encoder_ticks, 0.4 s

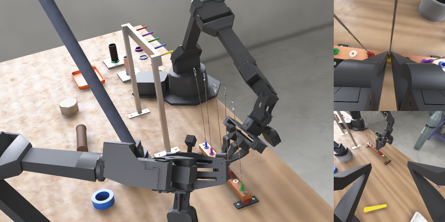R joints 0 -35 131 59 76 84, 272 -300 271, 18 83 -53, 98 -14 12, 66. L joints 51 35 85 48 70 68, 248 7 48, -55 -43 -71, -62 78 1, 4. Camera 474 -1155 927, -26 82 -51, 97 22 -13
2050,1650,3536,2716,2916,2998,66,2631,2443,3014,2599,2843,2827,4

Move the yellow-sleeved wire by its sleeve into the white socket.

2050,1650,3536,2716,2916,2998,66,2631,2428,3007,2592,2859,2846,0
